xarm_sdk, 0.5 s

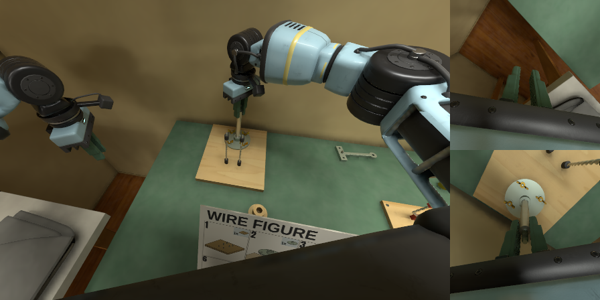R 649 -143 150, 0 0 -100, -49 87 0, 16. L 538 281 162, -1 0 -100, -99 -17 1, 17. Base. Head -10 52. Camera 202 -13 530, 61 -11 -79, -17 -98 0
right.set_servo_cartesian([649.4, -143.4, 150.2, 179.9, -0.1, -150.8])
right.set_gripper_position(121)
left.set_servo_cartesian([538.3, 280.9, 161.6, 179.3, 0.3, -80.4])
left.set_gripper_position(131)
base.move(0.0, 0.0, 0.0)
head.move(-9.9, 52.0)

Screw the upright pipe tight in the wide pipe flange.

right.set_servo_cartesian([650.2, -143.3, 149.5, 179.7, 0.0, -124.5])
right.set_gripper_position(237)
left.set_servo_cartesian([538.4, 280.9, 161.5, 179.3, 0.3, -80.3])
